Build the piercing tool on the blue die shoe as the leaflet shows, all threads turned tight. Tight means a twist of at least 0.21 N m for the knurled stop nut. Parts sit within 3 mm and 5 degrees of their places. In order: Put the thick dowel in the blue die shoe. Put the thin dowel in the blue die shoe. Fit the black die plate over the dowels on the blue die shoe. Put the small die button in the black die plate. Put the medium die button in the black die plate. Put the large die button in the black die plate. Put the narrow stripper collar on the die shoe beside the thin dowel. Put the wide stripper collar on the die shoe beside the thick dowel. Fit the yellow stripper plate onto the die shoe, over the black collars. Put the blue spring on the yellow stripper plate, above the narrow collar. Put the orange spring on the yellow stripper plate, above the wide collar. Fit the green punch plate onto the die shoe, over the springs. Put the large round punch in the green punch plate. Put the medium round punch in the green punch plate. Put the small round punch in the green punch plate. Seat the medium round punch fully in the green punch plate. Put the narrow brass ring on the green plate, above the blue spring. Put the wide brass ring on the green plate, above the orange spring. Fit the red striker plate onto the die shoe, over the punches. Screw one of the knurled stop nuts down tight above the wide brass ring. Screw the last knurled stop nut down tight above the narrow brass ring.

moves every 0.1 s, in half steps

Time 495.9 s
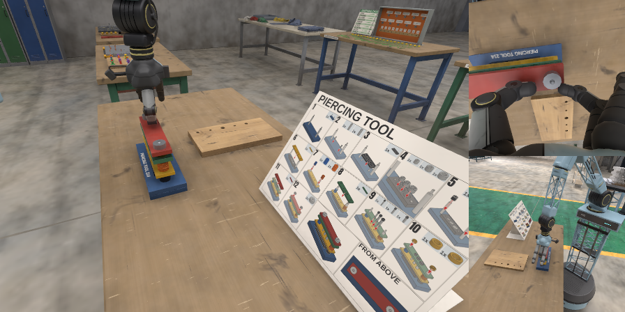C532 R437581439499600502475498597036t500469657i530625657m500529660r470624657e429403400

R479498531m500495498
R469500506m500501500
R466498496t500501500
R466500501
R469500509t500504499
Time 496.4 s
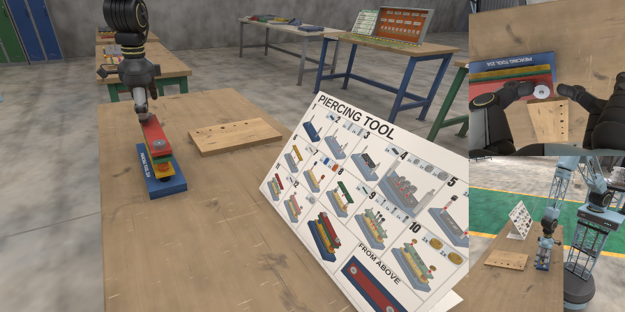C532 R429581441499600502475498597039t500466659i530625657m500528660r470624657e423403402

R479500511t500505499
R496500495t500506498
R513500477t500507498
R525500483
R528500496t500501500
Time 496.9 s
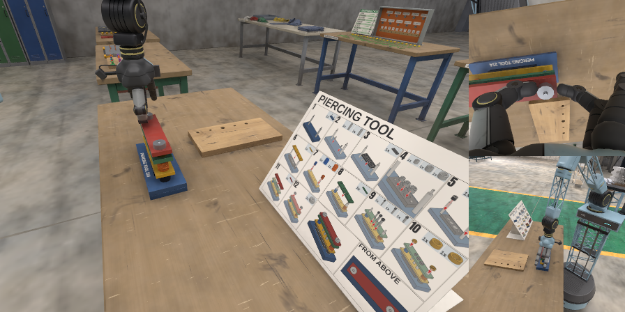C532 R431581439499600502475498597033t500471657i530625657m500528660r470624657e423402402

R517500502t500499500
Rt500498500
Rt500498500
hold
R501500502t500502500m500499500
